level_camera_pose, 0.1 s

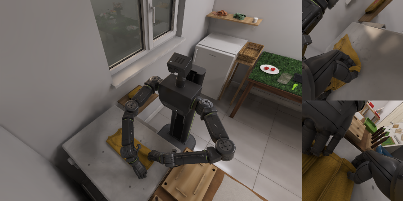R -86 981 318, -5 100 6, 70 8 -71, 12, tips 13 30 102, 18 54 104, 4 56 104, -11 54 102, -24 55 92. L -3 980 405, -8 99 6, 80 10 -59, 10, tips 14 -32 102, 18 -53 104, 3 -56 104, -10 -53 102, -23 -55 92. Base. Camera 1843, -2 72 69, 100 3 0
R479745330495600506570508429012t500500500i500500500m500500500r500500500l500500500 L499745351492599506580510441010t500500500i500500500m500500500r500500500l500500500 B500500500

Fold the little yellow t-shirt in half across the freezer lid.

R478745330495600506570508429006t500504500i500497499m500497500r500499500l501499500 L499745351492599506580510441007t500498499i500502499m500502500r500502500l501502500
